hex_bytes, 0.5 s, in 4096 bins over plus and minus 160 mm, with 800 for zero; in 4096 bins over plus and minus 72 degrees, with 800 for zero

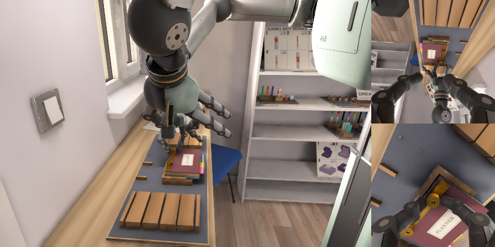R -44 379 693, 0 100 0, 83 0 56, 18, tips 0 -18 145, 23 102 129, 0 17 146, -23 102 129. L -18 183 430, 5 82 57, -100 0 10, 30, tips 0 25 145, 23 -103 129, 0 -23 146, -23 -102 129. Base. Camera 455, 0 38 92, 100 0 0

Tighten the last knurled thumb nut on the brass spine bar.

8017F57FB8027F8E4DFFF80091077E80079585A80068773F80078A865800800800800800800C2C800800800800800800800800800800800800800800800
